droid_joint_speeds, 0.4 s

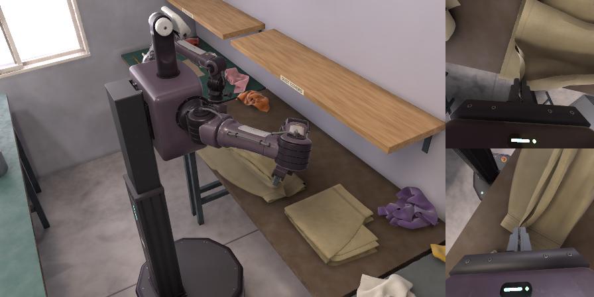R joints 93 62 -115 118 -62 6 13, 355 -202 78, -15 26 -96, 77 64 5, 3. L joints 101 67 -118 130 -72 8 -14, 291 216 115, -23 -16 -96, 26 -96 10, 3. Torso joints 735. Base. Camera -330 -1257 1176, 33 73 -59, 89 -45 -7

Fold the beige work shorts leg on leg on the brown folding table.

[0.06, 0.23, 0.12, 0.04, 0.07, 0.11, 0.11, 1.00, 0.16, 0.34, 0.22, -0.05, -0.01, 0.32, 0.22, 1.00, 0.000, 0.000, 0.000, 0.000]
